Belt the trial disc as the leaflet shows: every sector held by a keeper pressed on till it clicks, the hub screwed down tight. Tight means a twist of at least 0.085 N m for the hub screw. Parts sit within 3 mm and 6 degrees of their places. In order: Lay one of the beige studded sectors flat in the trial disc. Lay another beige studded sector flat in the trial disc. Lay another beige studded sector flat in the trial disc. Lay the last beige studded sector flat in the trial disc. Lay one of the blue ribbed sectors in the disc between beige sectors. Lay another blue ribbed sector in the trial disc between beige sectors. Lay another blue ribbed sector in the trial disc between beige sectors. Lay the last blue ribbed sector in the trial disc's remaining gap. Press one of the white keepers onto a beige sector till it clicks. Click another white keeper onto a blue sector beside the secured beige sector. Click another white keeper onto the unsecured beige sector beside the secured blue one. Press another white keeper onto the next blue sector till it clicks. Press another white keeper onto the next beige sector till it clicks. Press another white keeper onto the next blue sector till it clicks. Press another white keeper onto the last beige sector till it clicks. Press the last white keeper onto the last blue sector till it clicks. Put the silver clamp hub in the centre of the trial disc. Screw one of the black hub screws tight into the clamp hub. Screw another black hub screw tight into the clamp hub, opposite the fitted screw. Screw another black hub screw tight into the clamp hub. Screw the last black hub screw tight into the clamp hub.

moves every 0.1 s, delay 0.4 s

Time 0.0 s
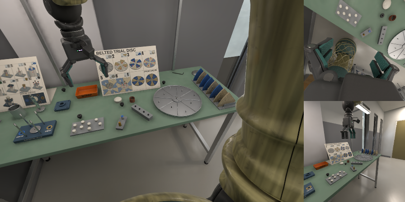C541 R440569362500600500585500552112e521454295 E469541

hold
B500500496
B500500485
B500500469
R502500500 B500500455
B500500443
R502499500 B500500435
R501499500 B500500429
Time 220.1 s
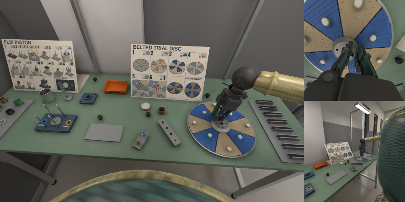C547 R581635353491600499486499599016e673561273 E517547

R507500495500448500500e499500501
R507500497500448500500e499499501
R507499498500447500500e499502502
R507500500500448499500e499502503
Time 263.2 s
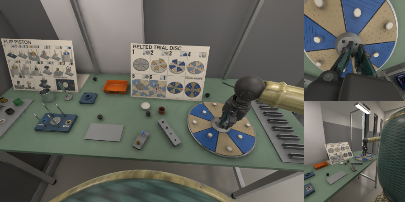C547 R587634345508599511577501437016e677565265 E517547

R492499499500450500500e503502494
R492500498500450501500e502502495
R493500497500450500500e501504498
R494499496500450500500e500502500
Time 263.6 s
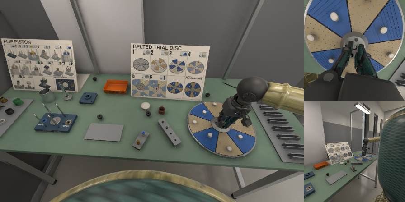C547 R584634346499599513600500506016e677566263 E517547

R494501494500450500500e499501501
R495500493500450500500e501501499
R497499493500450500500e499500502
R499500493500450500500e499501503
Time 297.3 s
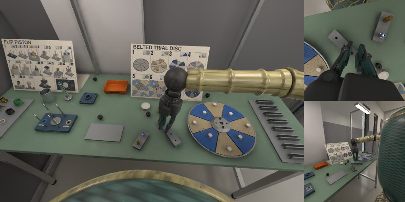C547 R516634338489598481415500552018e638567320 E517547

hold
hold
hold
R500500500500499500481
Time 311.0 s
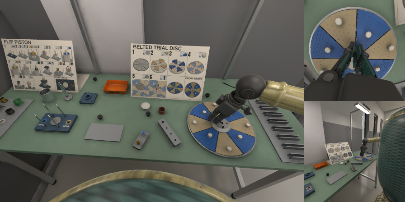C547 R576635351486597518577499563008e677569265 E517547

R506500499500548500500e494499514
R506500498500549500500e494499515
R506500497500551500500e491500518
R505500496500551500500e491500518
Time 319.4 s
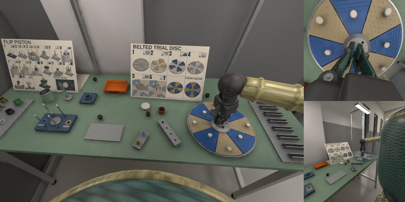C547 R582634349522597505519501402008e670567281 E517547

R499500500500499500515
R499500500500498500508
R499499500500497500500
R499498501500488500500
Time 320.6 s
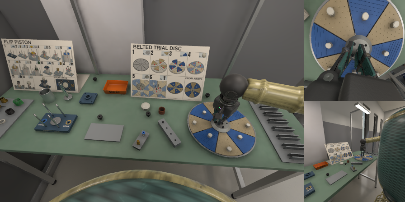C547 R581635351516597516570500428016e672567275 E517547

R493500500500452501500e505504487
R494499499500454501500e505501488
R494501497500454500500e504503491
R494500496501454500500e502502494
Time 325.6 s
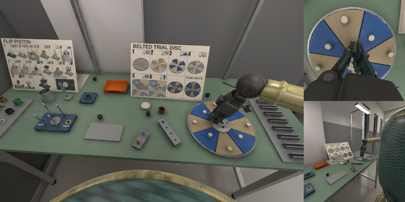C547 R575635351483597515566499575008e677568265 E517547

R506500500500547500500e494497513
R506500499500548500500e494501514
R506500498500549500500e493500516
R505500496500550500500e491499518
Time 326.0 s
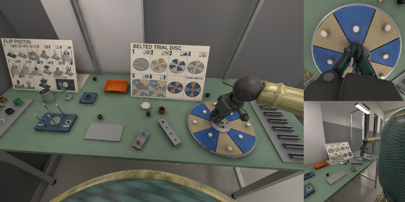C547 R578635352496597523599500517008e676568268 E517547

R505500495500551500500e491500517
R504500494500552500500e491499517
R503500494500547500500e493500514
R501500494500540500500e494501511
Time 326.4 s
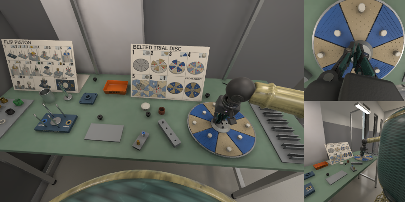C547 R580635351511597520586501448008e673567274 E517547

R500500496500525500500e496503507
R500500498500511500500
hold
hold
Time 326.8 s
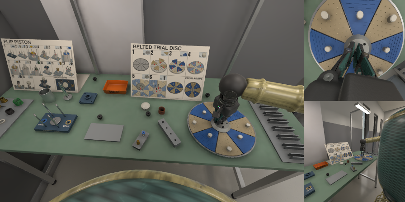C547 R582635349521597508531501405008e670567280 E517547

R499499500499498500514
R499498500499495500508
R499499502500484500500
R498499504500471500500e504500493
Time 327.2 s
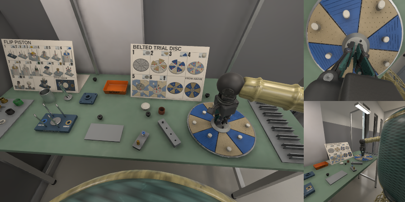C547 R582635349522597504515501401008e670568281 E517547

R497500505500459500500e506502489
R496500505500452500500e508500485
R495500505500449500500e509500483
R494499504501450500500e508500482
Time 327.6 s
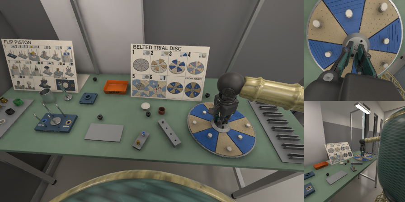C547 R582635349521597509537501407016e670567279 E517547

R493500503500450500500e508501483
R493500501500451500500e508502483
R493499501500452501500e506500485
R493500499500453501500e505502487
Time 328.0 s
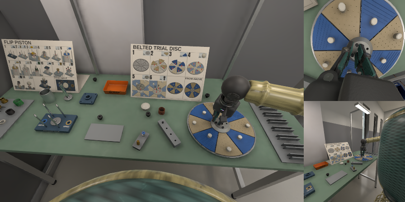C547 R580635351512597519585500448016e673568273 E517547

R494500499500453500500e504503490
R494500497500454500500e503502493
R494500496500454500500e502503496
R495499496500454501500e501503498
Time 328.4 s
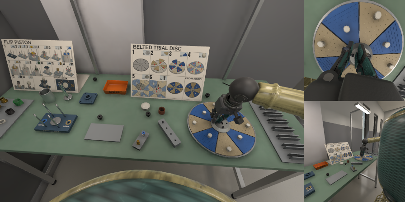C547 R577634352496597522599500517016e676567267 E517547

R496501495500454501500e500504500
R497501494500454500500e500503502
R498499494500454500500e499501505
R499500493500453500500e497500508
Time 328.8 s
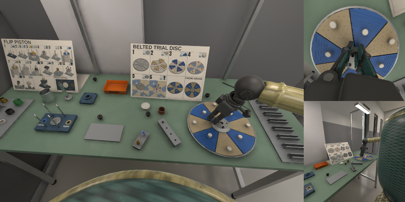C547 R575636351483597515565500576016e677570265 E517547

R500500494500452500500e497501510
R501500494500451500500e495501513
R502500494500450500500e493501516
R504500494500448500500e493503516
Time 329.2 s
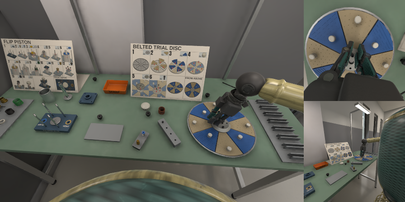C547 R574634348477597501503500600016e676569267 E517547

R505500495500447500500e493500516
R506501496500446499500e492499517
R507500498500445499500e492497516
R507500500500444500500e492497515
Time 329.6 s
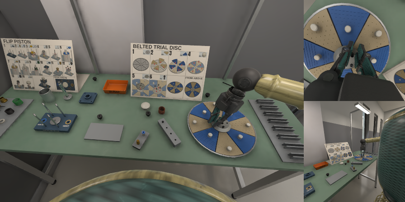C547 R575635345483597486435499576016e673570273 E517547

R507500501500443500500e493497513
R506500502500449500500e495497510
R505500502500459499500e496499507
R503500502500474499500
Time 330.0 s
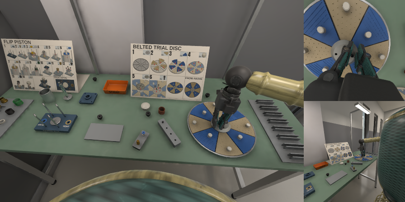C547 R579634344501598478400500495016e670568280 E517547

hold
R499500500500498500500
R499500500
R499500500500500500484
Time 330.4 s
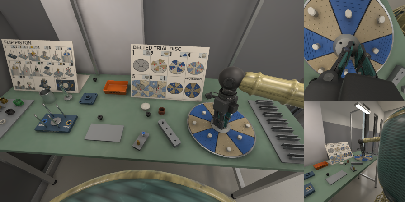C547 R581635345514598483421500439016e669569283 E517547

R500500500500501500500
R499500500500503500500
R498499499500512500500
R496500498500525500500e502503497
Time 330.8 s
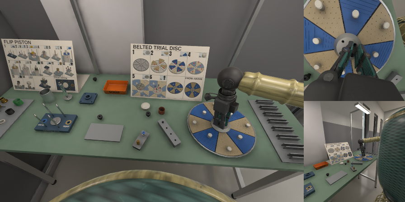C547 R581635345514598483422500437016e669569283 E517547

R494500498500539500500e504506494
R492500498500551500500e505503491
R492500500500556500500e506501488
R492500501500556500500e507503486
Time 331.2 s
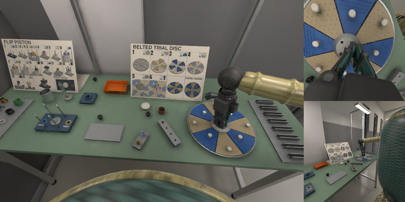C547 R580635344511598481412500453008e669569282 E517547

R492500503500554500500e507502486
R493500504500553500500e507501485
R494500505500552500500e508501483
R495500506500552500500e506500485
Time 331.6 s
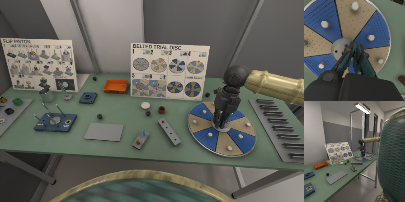C547 R577635344491598480408500539008e671570278 E517547

R496500506500551500500e507499484
R497500507500549500500e507499485
R499500507500548500500e503499490
R500500507500548500500e504498490
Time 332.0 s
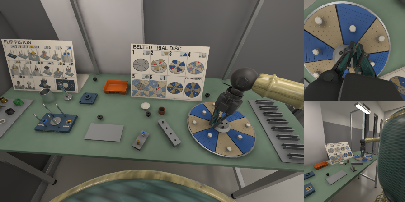C547 R574635346479597492461500592008e674571271 E517547

R501500506500547500500e503497492
R502500506500546500500e502497495
R503500505500546500500e500498499
R504500505499546500500e499497503
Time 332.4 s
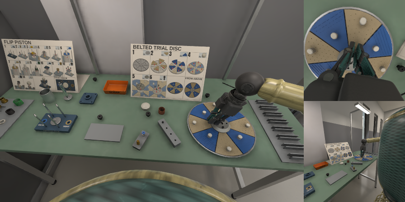C547 R574635349478597506523499597008e676570266 E517547

R504500504499546500500e498498506
R505500502500546500500e497498507
R506500501500547500500e496500509
R506500500500547500500e496499511
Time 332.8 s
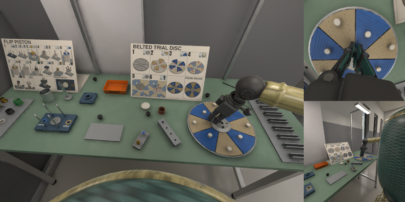C547 R576636351488597519584500554008e677569266 E517547

R506500499499548500500e493498515
R506500498499549500500e493497516
R506500497500550500500e493500516
R505500495500550500500e494500515
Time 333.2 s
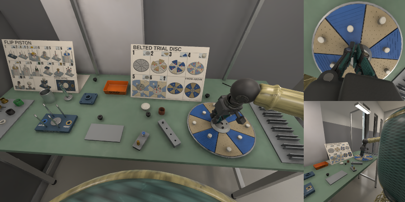C547 R579636352503597523599500488008e675569269 E517547

R504500494500552500500e493502516
R503500493500551500500e491501516
R502500493500548500500e494501512
R501500494500542500500e496502509
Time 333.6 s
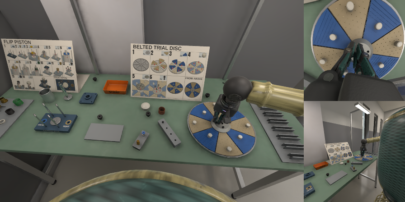C547 R581635351515597517572501430008e672567276 E517547

R500500495500536500500e497501507
R499500495500531500500e496502506
R499500496500527500500e497501504
R499500497500520500500e499502502
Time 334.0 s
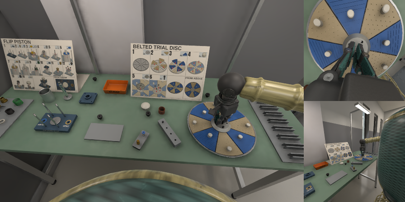C547 R582636348522597502504501400008e670569281 E517547

R499500498500511500500
hold
hold
R500500500499499500514
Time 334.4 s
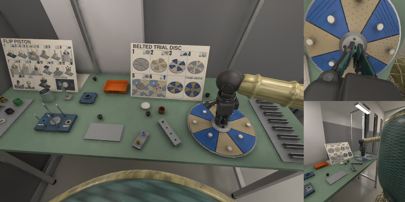C547 R582635347521598494471501404009e669568282 E517547

R500499500499496500508
R500499502500486500500
R500499504500474500500e503499496
R500499505500463500500e502499495
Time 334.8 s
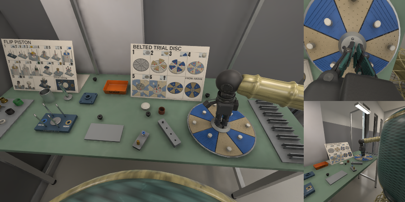C547 R582635347521598494469501405013e669568283 E517547

R499500506500455500500e504499492
R498500507500451500500e506499489
R497499506501450500500e508499485
R495500505500449500500e509501484
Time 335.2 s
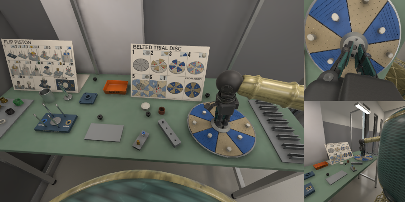C547 R582634348522598503512500401017e669567281 E517547

R495500505500450500500e509500483
R494500504500452500500e507500484
R493500502500452500500e507500484
R493500501500453501500e508502483
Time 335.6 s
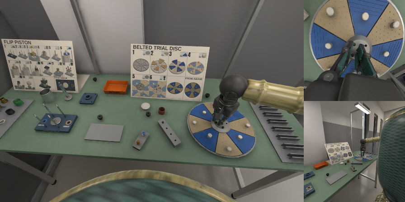C547 R581635351516597516570500429017e672568276 E517547

R493499501500453501500e507502485
R494500499500457500500e505501488
R495501498500462500500e503501491
R495501499497471496500e497498507
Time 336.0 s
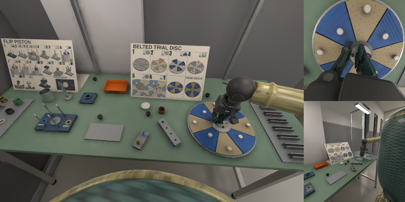C547 R578636352500597523600500501017e675568270 E517547

R495502501493480489500e490492526
R496502501494489490500
R498501501497496495500
hold
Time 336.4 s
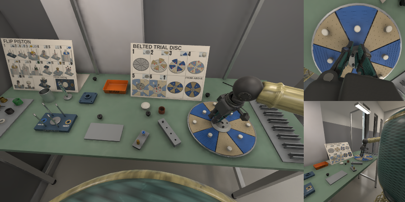C547 R576635352492598519589498546017e675568268 E517547

R500500499
hold
hold
R499501500500500500483
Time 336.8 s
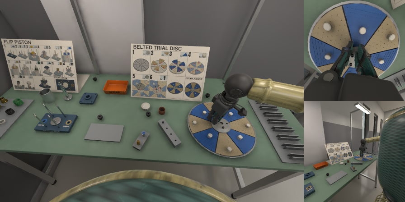C547 R576636352500599513583493555017e672566275 E517547

hold
hold
R500502500
R500506500
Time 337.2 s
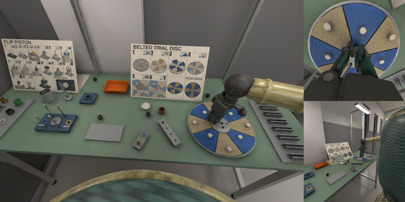C547 R575636352500599513583493555016e673566275 E517547

R500510500
R500514500
R500517500500501500500
R500518500500503501500
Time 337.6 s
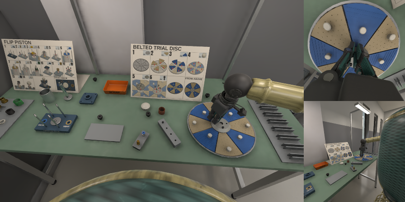C547 R576636352500599513583493555008e673566275 E517547

R500518500501506501500
R501517500501508501500
R501517500501508502500
R501517500501508502500
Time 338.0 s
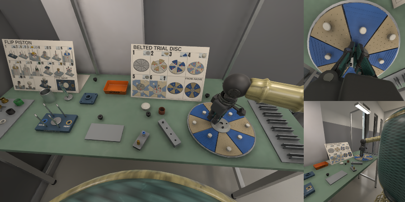C546 R576636352502599512584492554008e672565277 E517547

R501517500501507502500e502511497
Re502513497
hold
hold
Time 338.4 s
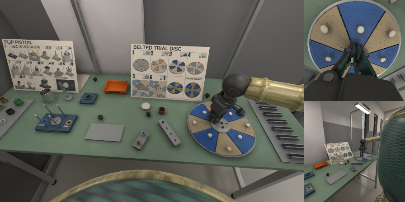C546 R576636353503599512589492545008e672565277 E517547

hold
R500509500501501501515
R499499500501501501511
R493489500502498502500
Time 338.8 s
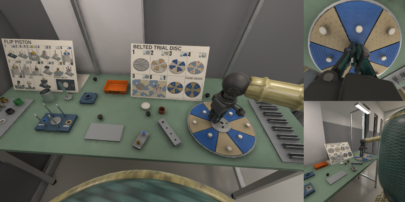C546 R576636353503599512590492543008e672565277 E517547

R484479499502493502500e497493504
R469482499501486503500e492495515
R454493499500479503500e485498528
R443499499500473504500e478499537
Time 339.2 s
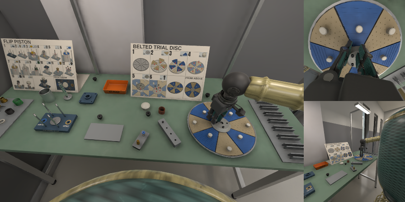C547 R574632352501599512589493545019e671563277 E517547

R437499499500469504500e474502542
R434497498501468505500e471504543
R433498498501468505500e467503544
R434499498500469505500e464506544
